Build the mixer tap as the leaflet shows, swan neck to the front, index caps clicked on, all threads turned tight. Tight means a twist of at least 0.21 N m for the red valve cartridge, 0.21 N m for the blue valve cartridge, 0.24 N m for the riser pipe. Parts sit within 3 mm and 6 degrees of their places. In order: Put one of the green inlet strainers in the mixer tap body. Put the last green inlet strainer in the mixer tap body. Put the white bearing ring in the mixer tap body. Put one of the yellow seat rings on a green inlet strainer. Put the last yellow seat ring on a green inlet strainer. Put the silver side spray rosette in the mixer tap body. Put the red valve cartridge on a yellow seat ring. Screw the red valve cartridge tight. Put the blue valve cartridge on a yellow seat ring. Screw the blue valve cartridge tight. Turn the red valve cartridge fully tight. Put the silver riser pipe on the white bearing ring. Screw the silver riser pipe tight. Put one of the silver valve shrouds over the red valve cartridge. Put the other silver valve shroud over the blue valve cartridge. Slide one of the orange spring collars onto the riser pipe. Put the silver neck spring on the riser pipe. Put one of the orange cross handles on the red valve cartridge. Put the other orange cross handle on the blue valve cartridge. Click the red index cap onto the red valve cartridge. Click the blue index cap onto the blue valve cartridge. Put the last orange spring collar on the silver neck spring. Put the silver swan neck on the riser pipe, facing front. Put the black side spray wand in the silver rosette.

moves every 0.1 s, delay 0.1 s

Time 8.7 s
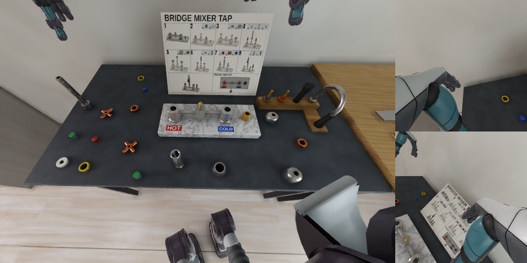C559 R541524343499600500460500592119t521486652i530630654m506630655e653526314 L403544369500600499540499408119t522514652i530370654m506370654e363545257 E477559

hold
R500498500 L500497500
R500493499e496500505 L500492500e505504505
R500486499e493498507 L500485499e509504507
R500480500e492493508 L500479500e511498507
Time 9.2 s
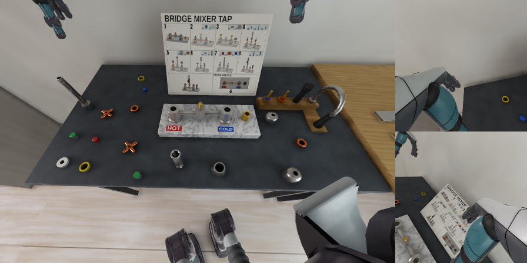C559 R541523343499600500460499592119t521486652i530630654m506630655e652527316 L403543369500600500540500408119t522514652i530370654m506370654e364547258 E477559

R500475500e491488508 L500474500e510490507
R500475499501500500500e491488508 L501475500e509489506
R500477499e493488506 L500478499500500501500e507488504
R500479500e494487504 L500479500e506487503
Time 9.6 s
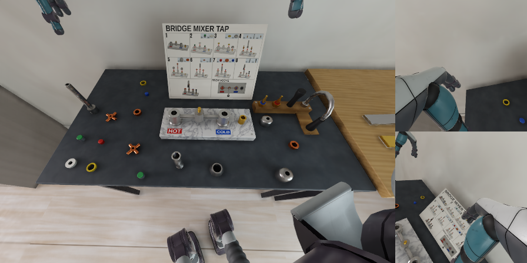C559 R540521345499600501460498591119t521486652i530630654m506630655e648532321 L402541371500600500540500408119t522514652i530370654m506370654e367553263 E477559

R500481500e495486503 L500481500e506487502
R500480500e496484502 L500480500e506486502
R500480500e496484502 L500479500e506485502
R500479500e496484503 L500479500e506485502
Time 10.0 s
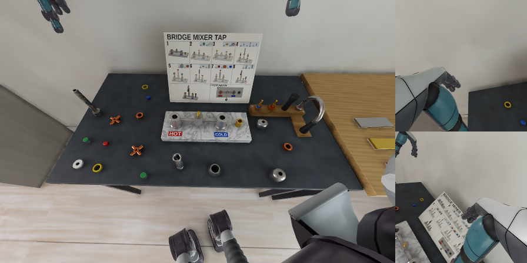C559 R540521346499600501460499591119t521486652i530630654m506630655e645535324 L401541372500600500540500408119t522514652i530370654m506370654e369555266 E477559

R500479500e496484502 L500479500e506485502
R500480500e496484502 L500480500e506486501
R500481500e496484501 L500481500e506485501
R500481500e497484500 L500481500e507485501
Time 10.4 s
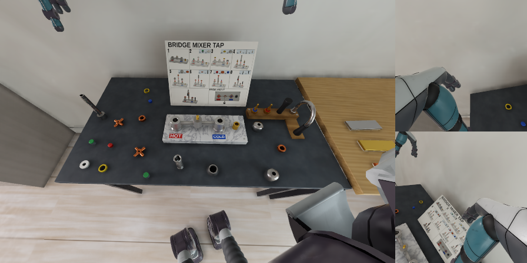C559 R539521349499600501460499591119t521486652i530630654m506630655e642537327 L400541375500600500540500408119t522514652i530370654m506370654e371558269 E477559

R500480500e497484500 L500482500e508486501
R500483501e498484499 L500484501e509488500
R499490501e500487497 L500491501e509493499
R499497501499500500500e499496499 L500499501e508501501
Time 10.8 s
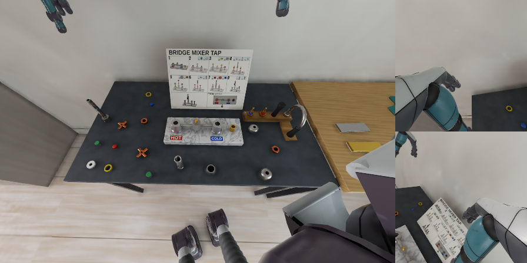C559 R537524352499600501460499592119t521486652i530630654m506630655e640540330 L399544378500600500540500408119t522514652i530370654m506370654e372562273 E477559

R500501501 L500503501e505505502
hold
L500498500500500500500
hold
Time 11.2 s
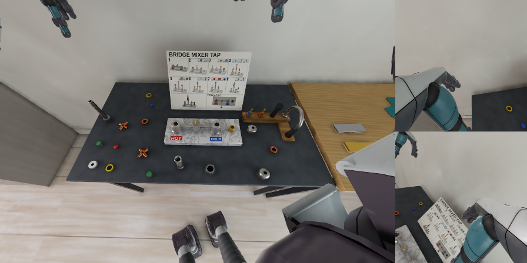C559 R537526353499600500460500592119t521486652i530630654m506630655e640541330 L399547379500600500540500408119t522514652i530370654m506370654e374565273 E477559

L500498499
B496503494
B487509480
B477516463
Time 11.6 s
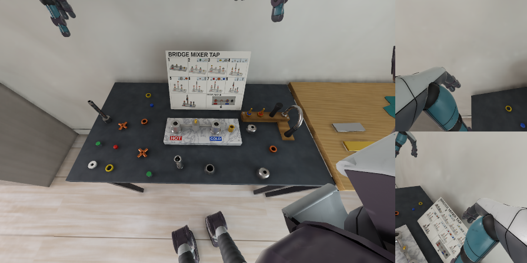C559 R537526353499600500460500592119t521486652i530630654m506630655e639541331 L399547378500600499540499408119t522514652i530370654m506370654e374565272 E477559

B467523449
R502496493501500500500 B460529439
B456532432
B455533429
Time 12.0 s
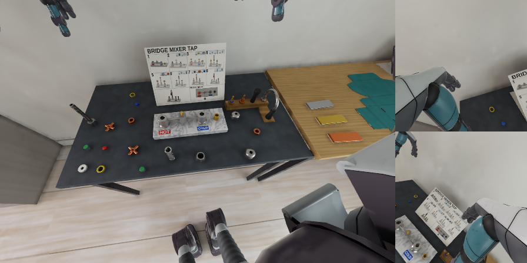C559 R537526353499600500460500592119t521486652i530630654m506630655e636541336 L399546379500600499540499408119t522514652i530370654m506370654e373565273 E477559

B457532431
B461530437
B468525447
B476518460
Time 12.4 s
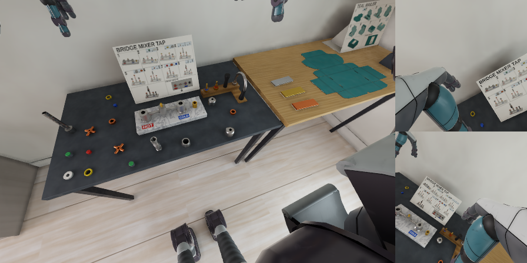C559 R537526353499600500460499592119t521486652i530630654m506630655e637541335 L399546379500600499540500408119t522514652i530370654m506370654e373565274 E477559

B485510477
R499502505
hold
hold
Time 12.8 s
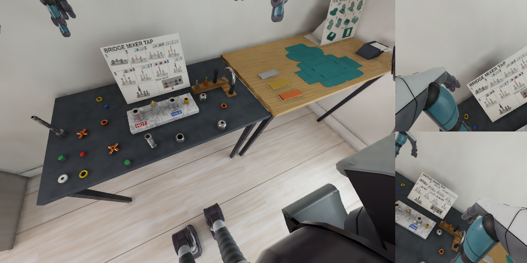C558 R537526353499600501460499592119t521486652i530630654m506630655e640541331 L399546379500600500540500408119t522514652i530370654m506370654e374565274 E477559

hold
hold
hold
hold
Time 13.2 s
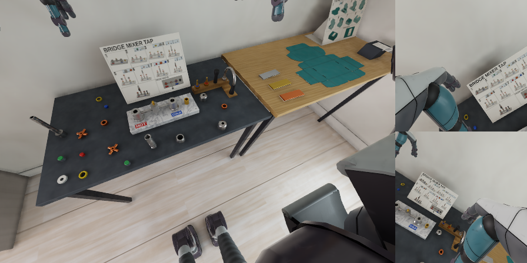C559 R537526353499600500460500592119t521486652i530630654m506630655e639541330 L399546379500600500540500408119t522514652i530370654m506370654e374565274 E477559

hold
hold
hold
E501500
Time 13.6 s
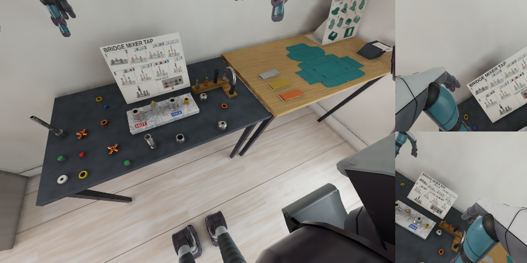C559 R537526353499600500460500592119t521486652i530630654m506630655e640541330 L399546379500600499540500408119t522514652i530370654m506370654e374565273 E477559

E514495
E541487
E570477
E586473
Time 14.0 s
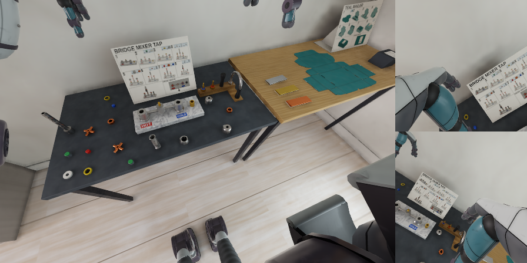C557 R547526349499600500468500595119t521486652i530630654m506630655e647542318 L412547387500600500532500405119t522514652i530370654m506370654e378565285 E482558

E578475
E552483
hold
hold
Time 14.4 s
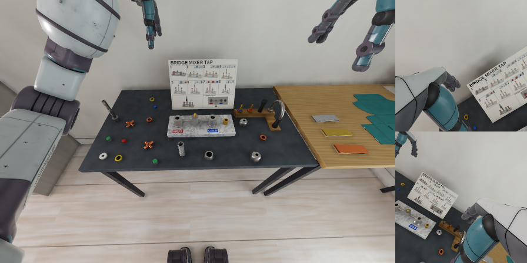C551 R580528330499600500497500600119t521486652i530630654m506630655e666543271 L462549406500600500502500400119t522514652i530370654m506370654e399567318 E500552

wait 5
Li501500500
Li502500500m501500500
Li503500500m502500500
Lm503500500
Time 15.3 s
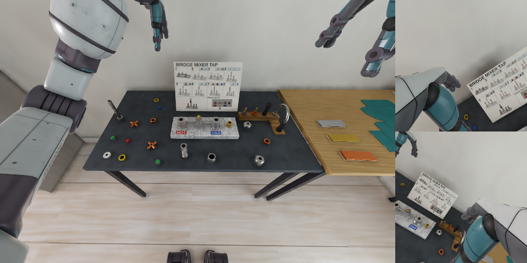C551 R582528329499600500499500600119t521486652i530630654m506630655e667544267 L465549407500600500500500400119t522514652i531371654m506370654e401567320 E501552

hold
Li501500500
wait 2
R498503500500498500500e502499496 L497503498t500498501i500505501m500502500
R496508501500496500500e504498491 L493508496t500495501i500508501m500506500
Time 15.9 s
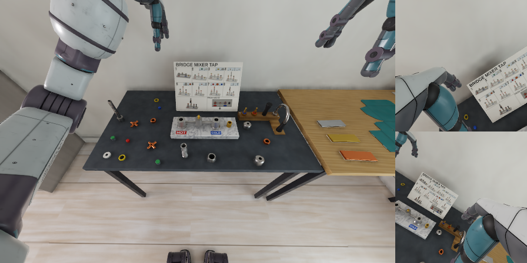C551 R582528329499600500499500600119t521486652i530630654m506630655e667544267 L465549407500600500500500400119t522514652i533371654m509370654e401567320 E501552

R492515501500494500500e506497486 L486515492t500492501i500511500m500509500
R487521501500491500500e507501485 L480520489500501500500t500489501i500510500m500510500
R483530501501486500500e504508486 L473527485t500488501i500510500m500511500
R480536502501483500500e503518489 L468533483500501500500i500510500m500511500
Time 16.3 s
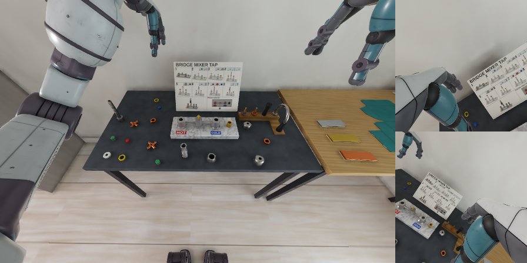C551 R578534329500600500490500600119t521486652i530630654m506630655e669543263 L460555404499600500500500400106t522507653i533383654m509379654e395572316 E501552

R478539503501482501500e501522492 L465537481i500511500m500511500
R477541503500482501500e501521493 L464537480499501500500t499499498i500511500m500511500
R478543503500482501500e501517491 L464537480499502500500t499496499i500511500m500511500
R479545503501483501500 L465536481t500492499i500511500m500511500
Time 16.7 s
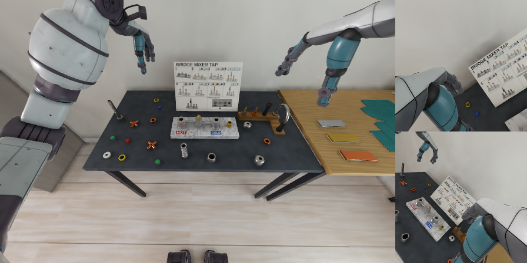C551 R570550330500600501465499594119t521486652i530630654m506630655e670551260 L446569396499600500498500400083t522497654i533396655m509392654e382582302 E501552

R483548502501486501500 L465537480500501500500t500490500i500511500m500511500
R488552501500489501500 L465537480500501500500t500489500i500511500m500511500
R493554500500494500500 L464538480t500489500i500505500m500511500
R497554500 L464537480499501500500t500489500i500504500m500505500
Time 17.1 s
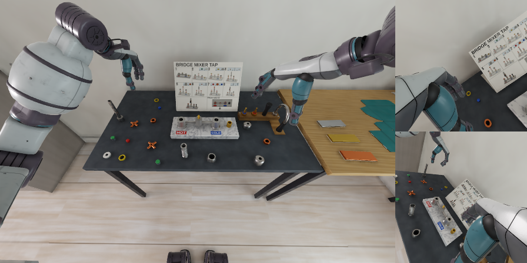C551 R562570331499600501446498584119t521486652i530630654m506630654e670558255 L431585387499600501496501400059t521487653i533410655m509406654e369590284 E501552

R499554499 L465537480499502500500t500489500m500504500
R501554499 L465537480t500494500i500501500m501500500
R501554499 L465537480500501500500t500494499i500505499m500506499
R500554500 L464537481500501500500t500499500i500501500m500501500
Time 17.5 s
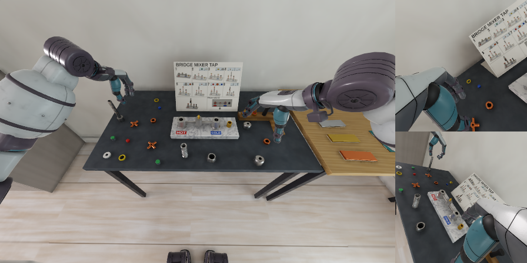C551 R561590331499600502445498583119t521486652i530630654m506630654e672562248 L418599379500600500494500400043t521476653i533413655m509412654e357592264 E501552

R500553500500499500500e501509490 L464537481t500497500
R500551500 L464538481500501500500t500495500i500501500m500501500e478485455
R500543500 L465537480500501500500t501486497i500506498m500506498
R500535499 L465537480500502500500t500499500i500499500m500499500
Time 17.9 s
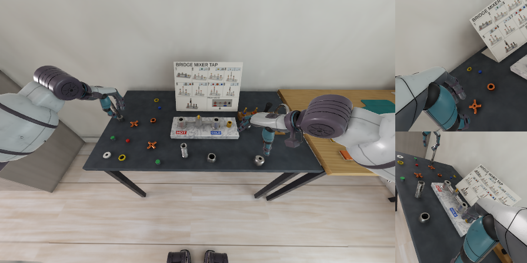C551 R561616331499600501444498583119t521486652i530630654m506630654e672567244 L401617369500600500493500400037t521471653i533415655m509414654e348588244 E501552

R500524499 L466537480
R500514499 L467535482500501500500m500496501
R500506500 L474533486
L482529491
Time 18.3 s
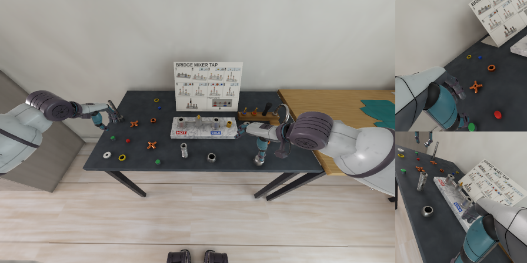C551 R561627331499600501444498583119t521486652i530630654m506630655e671571242 L387632361500600500491500400035t521469653i533414654m509414654e341581228 E501552

L491522495
L496514498
L500507499
hold
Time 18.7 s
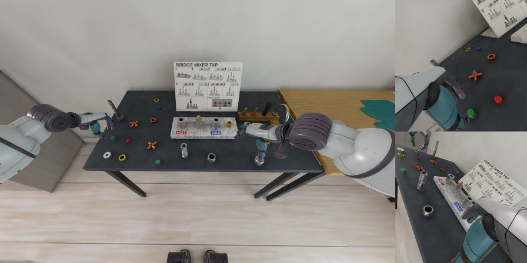C551 R561627331499600501444498583119t521486652i530630654m506630654e671571242 L382642358500600500491500400036t521470653i533414654m509414654e341580224 E501552

L500500500
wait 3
Ri501500500
Ri502500500m502500500
Ri503500500m503500500
hold
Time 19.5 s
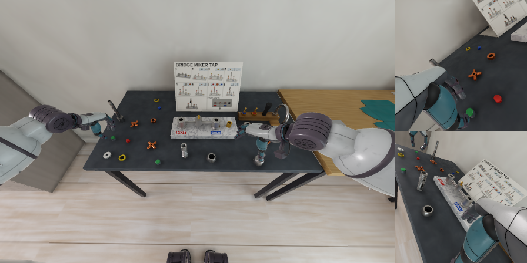C551 R561627331499600502444498583119t521486652i531629654m506630655e671571242 L382643358500600500491500400036t521470653i533414654m509414654e341581224 E501552

hold
Ri501500500
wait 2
Rt500503501i500494501m500497500 L501505500
Rt500506501i500490501m500493500 L502510499
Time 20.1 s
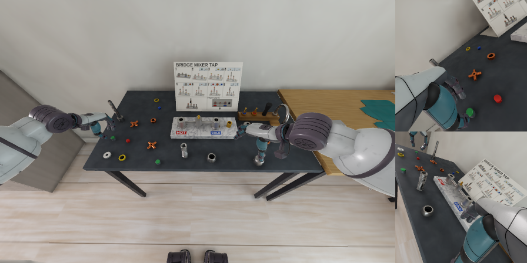C551 R561627331499600502444498583119t521486652i534629654m509630655e671571242 L382643358500600500491500400036t521470653i533414654m509414654e341581224 E501552

Rt500510501i500488500m500490500 L501517499
Rt500511501i500489500m500489500 L500521499
Rt500511500i500490500m500489500 L501520500
Rt500510500i500490500m500489500 L501514500
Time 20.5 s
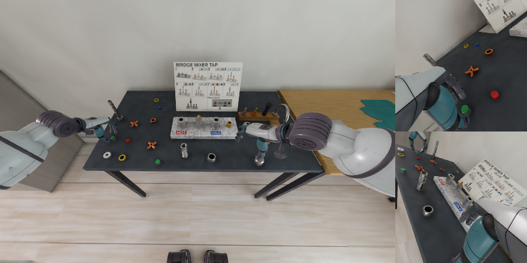C551 R561627331499600502444498583102t522496653i533616654m509620654e671571242 L382649358500600500491500400036t521470653i533414654m509414654e342584224 E501552

Rt500511500i500489500m500489500 L500506500
Rt500511500i500489500m500489500
Rt500511500i500495500m501489500 L500500500
Rt500510500i500495500m501490500 Lt500498500i500501500m500501500
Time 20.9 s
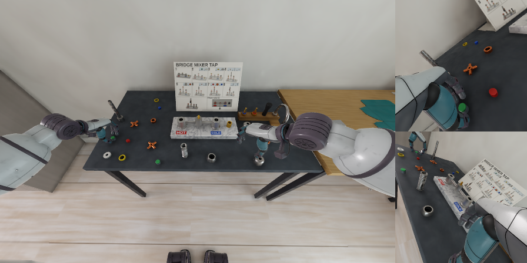C551 R561627331499600502444498583072t522511653i533601655m509605654e671571242 L382653358500600500491500400036t521470653i533414654m509414654e343586224 E501552

Rt500503500i500496500m500495500 Lt500495500i500504500m500504500
Rt500502500m500496500
Rt500498500i501500500m500499500 Lt500496500i500504500m500504500
Rt500503500i500499500m500498500 Lt500496500i500505500m500504500
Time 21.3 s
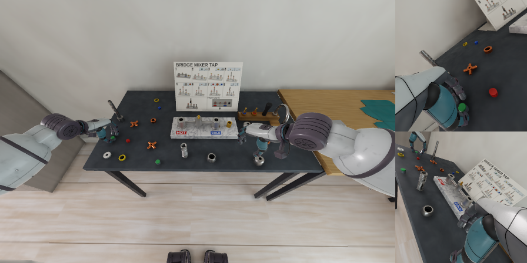C551 R561627331499600501444498583060t522517653i533597655m509597655e671571242 L382653358500600500491500400028t521466653i533418654m509417654e343586224 E501552

Rt500501500 Lm500504500
Ri500499500 Lt500496500i500505500m500504500
Rt500505499i500497499m500497499 Lt500496500i500505500m500504500
Rt500502500i500499500m500501500 Lt500496500i500505500m500504500
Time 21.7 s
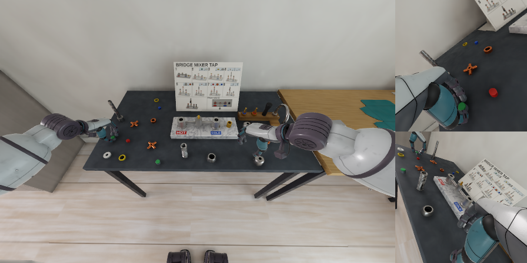C551 R561627331499600501444498583058t522518653i534596655m509596654e671571242 L382653358500600500491500400019t522462653i533423655m509422654e343586224 E501552

Rm500501500 Lt500496500i500505500m500504500
Ri500501500 Lt500501500i501500500m500504500
Ri500501500 Li500499500m500504500
Lm500502500
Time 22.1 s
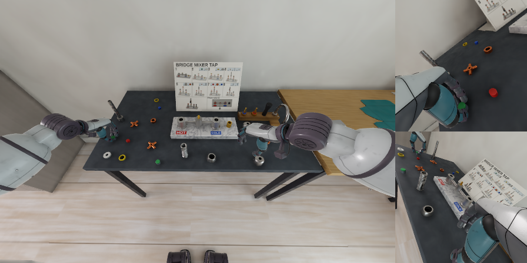C551 R561627331499600502444498583056t522520653i534595654m509596654e671571242 L382653358500600500491500400014t521461653i534426655m509426654e343586224 E501552

Lt500494498i499504499m500500499
Lt500490498i499506499m500501499
Lt500492498i500505499m500500499
Lt501493499m500502499
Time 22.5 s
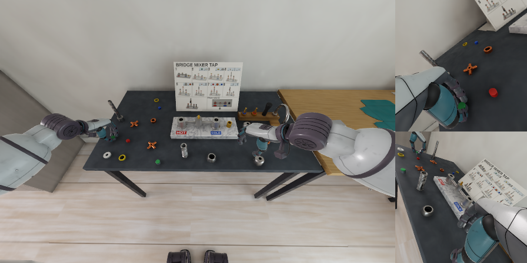C551 R561627331499600501444498583056t522520653i534596654m509596654e671571242 L382653358500600500491500400013t521459653i534426655m509427654e343586223 E501552

Lt501493499i499505499m500503499
Lt502492498i499505498
Li499506498m500504499
Lt502491498i499506498
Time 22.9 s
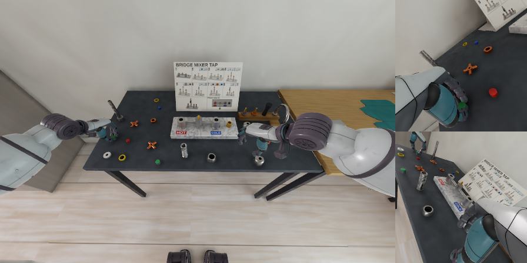C551 R561627331499600502444498583056t522520653i534596654m509596654e671571242 L382653358500600500491500400011t521458653i534426655m509427654e343586224 E501552

hold
hold
hold
Lt502490497i498507498
hold
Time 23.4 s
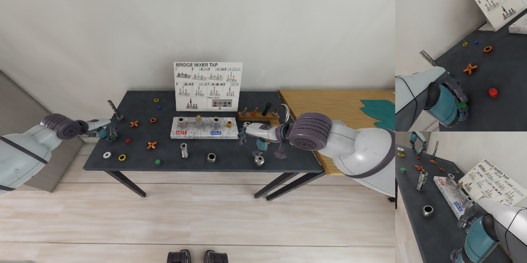C551 R561627331499600502444498583056t522520653i534596654m509596654e671571242 L382653358500600500491500400011t521458653i534427655m509428654e343586224 E501552

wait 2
Lt502490497
hold
Lt502489497m499504498
Li499508497
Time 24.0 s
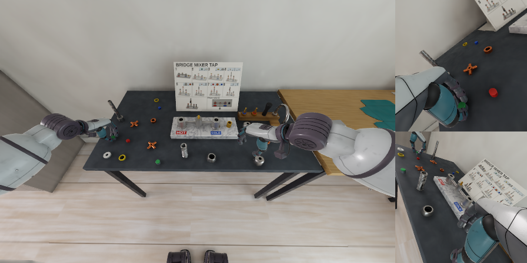C551 R561627331499600502444498583056t522520653i534596654m509596654e671571242 L382653358500600500491500400011t521458653i534426655m509428654e343586224 E501552

hold
hold
hold
hold
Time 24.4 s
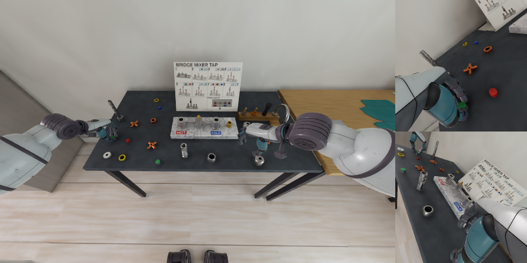C551 R561627331499600502444498583056t522520653i534596654m509596654e671571242 L382653358500600500491500400010t521458653i534427655m508428654e343586224 E501552

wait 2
L500495500
L501490500
L507482501
L516477503
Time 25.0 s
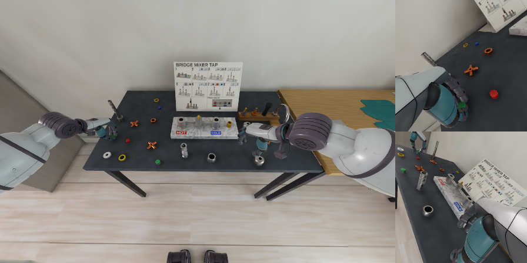C551 R561627331499600502444498583056t522520653i534596654m509596654e671571242 L383650358500600500491500400010t521458653i534427655m508428654e343585224 E501552

L530478506
L544484509
L551488511
L553488511
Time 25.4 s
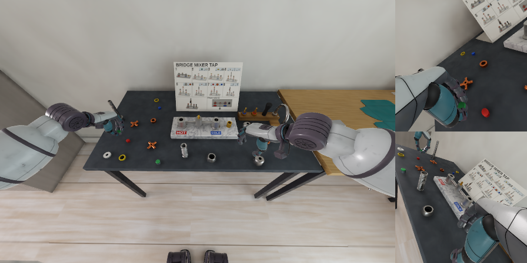C551 R561627331499600502444498583056t522520653i534596654m509596654e671571243 L394642360500600500491500400010t521458653i534427655m508428654e345589229 E501552

L553487510
L553487510
L553487511
L553487511
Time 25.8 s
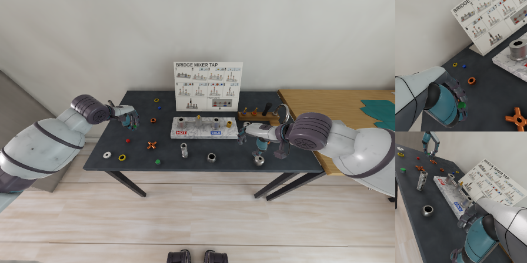C551 R561627331499600501444498583056t522520653i534596654m509596654e671571243 L420636366499600500491500400010t521458653i534427655m508428654e355602242 E501552

L553487511
L553488511499501500500
L553488510t503489497i498509497m500503499
L553487510
